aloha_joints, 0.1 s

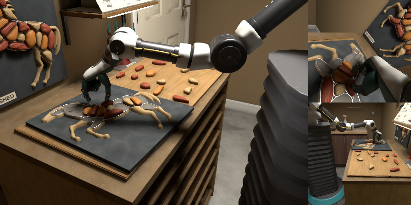R joints 39 -4 60 -1 -62 -5, 648 -178 69, 0 0 -100, 99 11 0, 30, tips 15 15 125, 15 77 126, 7 43 74, -10 40 66, -21 39 60. Torso joints 443. Base. Camera 335 569 471, 14 -87 -47, -99 -15 -1
[0.680, -0.077, 1.050, -0.014, -1.086, -0.082, 0.32, 0.015, 0.015, 0.125, 0.015, 0.077, 0.126, 0.007, 0.043, 0.074, -0.010, 0.040, 0.066, -0.021, 0.039, 0.060, 0.443, 0.000, 0.000, 0.000]

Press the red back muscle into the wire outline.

[0.664, -0.073, 1.026, -0.006, -1.045, -0.089, 0.28, 0.014, 0.019, 0.125, 0.015, 0.077, 0.126, 0.007, 0.043, 0.074, -0.010, 0.040, 0.066, -0.021, 0.039, 0.060, 0.443, 0.000, 0.000, 0.000]
